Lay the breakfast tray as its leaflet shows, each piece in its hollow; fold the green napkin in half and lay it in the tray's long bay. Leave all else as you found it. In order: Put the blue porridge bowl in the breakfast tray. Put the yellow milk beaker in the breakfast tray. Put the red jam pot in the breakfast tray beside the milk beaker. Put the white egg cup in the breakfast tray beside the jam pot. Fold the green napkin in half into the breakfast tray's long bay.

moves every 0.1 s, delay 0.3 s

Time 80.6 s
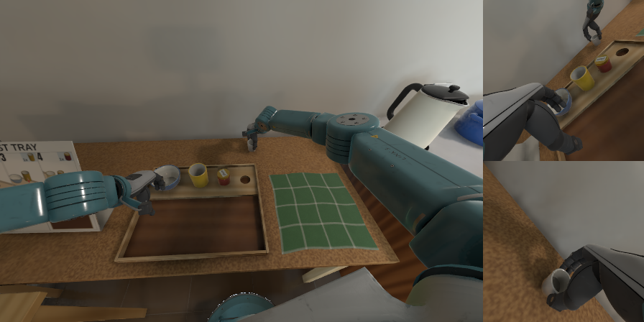C547 R513628399500600499476501597049t515514624i521578625m504578625e559557320 L437605310500600500504500400066t515493624i521413625m504413625e377542247 E482547

Rt500499500i501500500m500495500
Ri500501500m500495500
Rt500505499i500497499m500499499
Rt501514498i499491499m500498499
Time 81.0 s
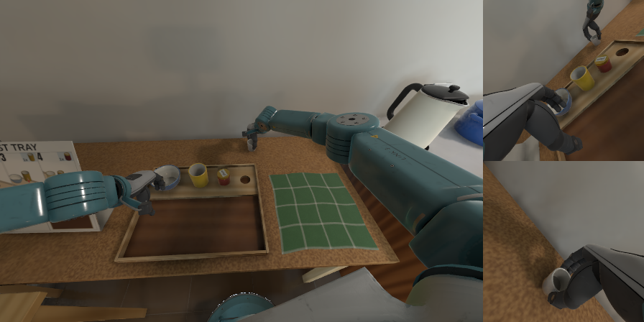C547 R513628399500600499476501597040t515517624i521573626m504572625e559557320 L437605310500600500504500400066t515493624i521413625m504413625e377542247 E482547

Rt501518497i500489498m500497498
R500495500t501514498i500491499
R500487500t501514498i500491498
R499475497i499490498m500496499
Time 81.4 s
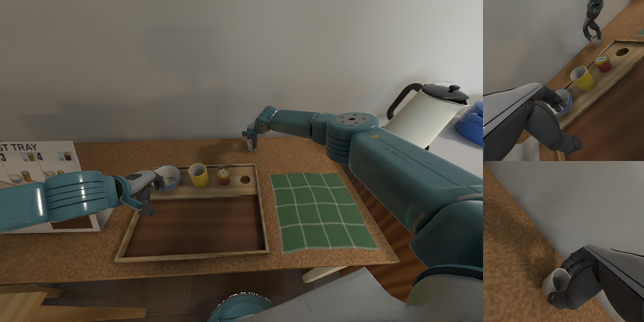C547 R513628399500600499476501597039t515517624i521572625m504571625e559557320 L437605310500600500504500400066t515493624i521413625m504413625e377542247 E482547

R498465491t501515498
R496465478t501515497
R493473462500499500500t501516497i500489498m500495499
R491482451t501518496i500488497m500494498
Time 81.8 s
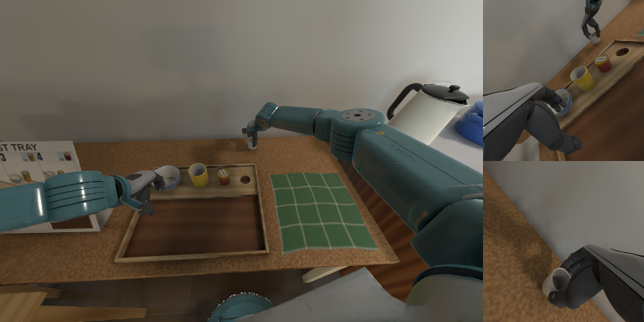C547 R512623399500600499476501597038t515519624i521572626m504570625e562553321 L437605310500600500504500400066t515493624i521413625m504413625e377542247 E482547

R491488446t501520496i500487497
R490491445
R490492445499499500500i499487497
R490496446
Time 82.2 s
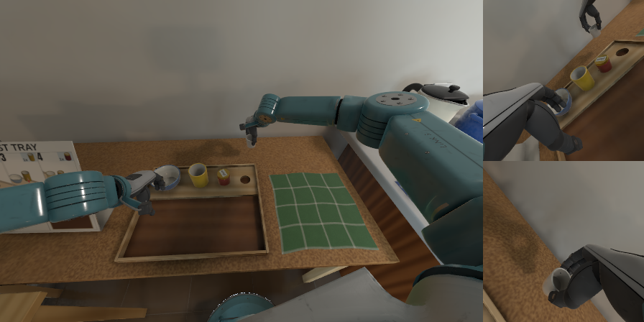C547 R510611385500600500475500597037t515519624i521572626m504570625e574545320 L437605310500600500504500400066t515493624i521413625m504413625e377542247 E482547

R490501448499499499500
R492512458
R495527473
R497533487
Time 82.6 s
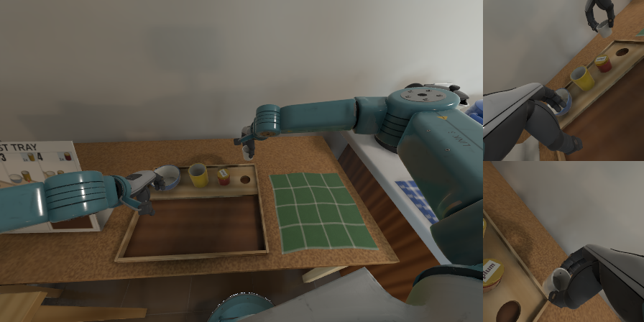C547 R506608362500600500474500597037t515519624i521572625m504570625e582543318 L437605310500600500504500400066t515493624i521413625m504413625e377542247 E482547

R499528495
R500517499
hold
hold
